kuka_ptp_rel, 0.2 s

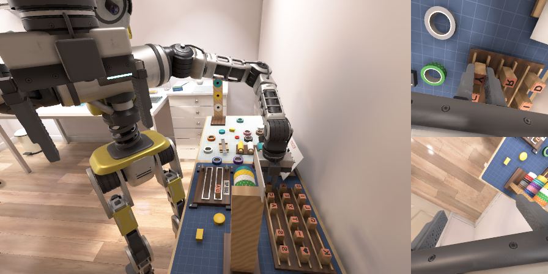R joints 123 34 -95 101 -60 98 -112, 387 -115 410, 0 0 -100, 0 100 0, 110. L joints 63 62 -88 102 72 -71 -2, 403 303 49, 0 0 -100, 71 70 0, 17. Torso joints 474. Base. Camera 650 -143 526, -69 52 -51, 63 78 -5

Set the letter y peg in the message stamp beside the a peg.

R: PTP_REL {A1 -0.02, A2 -0.03, A3 -0.01, A4 -0.05, A5 -0.01, A6 0.00, A7 -0.02}
L: PTP_REL {A1 2.00, A2 1.90, A3 1.47, A4 4.67, A5 1.28, A6 -3.58, A7 1.92}
L: GRIP(0.0)
